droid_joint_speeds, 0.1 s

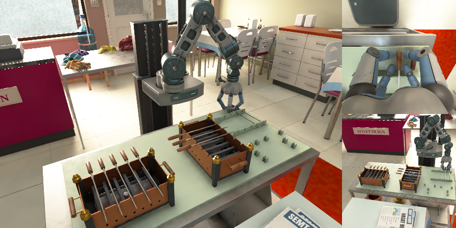R joints 18 -86 22 127 0 30 23, 333 234 41, 0 0 -100, 71 71 0, 36, tips 0 -27 157, 28 0 157, 0 27 157, -27 0 157. Torso joints 572. Base. Camera 1155 -561 623, -78 40 -49, 48 88 -3

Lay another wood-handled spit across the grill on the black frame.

[0.00, 0.00, 0.02, -0.01, 0.00, -0.01, 0.00, 0.78, 0.000, 0.000, 0.000, 0.000, 0.000, 0.000, 0.000, 0.000, 0.000, 0.000, 0.000, 0.000, 0.000, 0.000, 0.000, 0.00]
